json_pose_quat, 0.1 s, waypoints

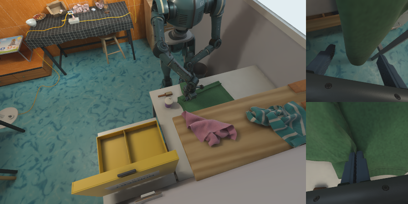R 560 -139 785, 0 -1 -100, 99 17 0, 2. L 364 -67 651, 63 -37 -68, -51 -86 0, 80. Base. Camera 1043 -532 1730, -49 12 -86, 27 96 -3
{"right": {"position": [0.560, -0.139, 0.785], "rotation": [0.004, 0.646, 0.764, -0.002], "gripper": 0.002}, "left": {"position": [0.364, -0.067, 0.651], "rotation": [0.104, 0.883, -0.245, 0.385], "gripper": 0.080}, "base": [0.000, 0.000, 0.000]}

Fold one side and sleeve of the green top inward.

{"right": {"position": [0.559, -0.140, 0.785], "rotation": [0.002, 0.646, 0.763, -0.002], "gripper": 0.000}, "left": {"position": [0.366, -0.069, 0.649], "rotation": [0.105, 0.883, -0.247, 0.385]}}
